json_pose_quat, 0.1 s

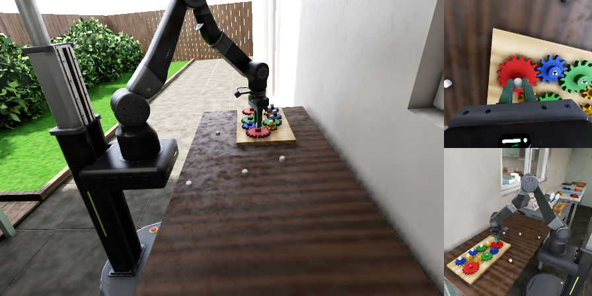R 522 205 74, 0 1 -100, -28 96 1, 20. Base. Camera 441 -816 490, -8 89 -46, 100 4 -8
{"arm": {"position": [0.522, 0.205, 0.074], "rotation": [0.001, 0.140, -0.990, -0.003], "gripper": 0.020}, "base": [0.000, 0.000, 0.000]}

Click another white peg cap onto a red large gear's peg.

{"arm": {"position": [0.522, 0.204, 0.063], "gripper": 0.000}}
